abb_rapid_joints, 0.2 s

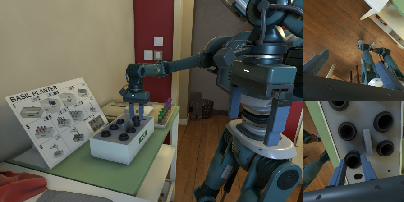R joints 70 36 -74 100 75 -96 -3, 461 -142 126, 0 0 -100, 89 -45 0, 33. L joints 98 91 -70 139 113 -108 51, 253 329 293, 0 -1 -100, 0 -100 1, 110. Torso joints 474. Base. Camera 490 643 447, -12 -95 -30, -99 12 0
T_ROB_R: MoveAbsJ [70.1,35.7,-74.0,99.8,74.8,-96.4,-2.5], vmax, fine, tool0;
T_ROB_R: g_MoveTo 33.4;
T_ROB_L: MoveAbsJ [98.4,91.1,-69.7,138.5,112.6,-108.3,51.3], vmax, fine, tool0;
T_ROB_L: g_MoveTo 110.0;
Set_torso [474.2];
Set_base [0.0,0.0,0.0];

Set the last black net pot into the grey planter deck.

T_ROB_R: MoveAbsJ [68.2,35.6,-75.0,99.0,72.9,-94.4,-3.0], vmax, fine, tool0;
T_ROB_R: g_MoveTo 30.7;
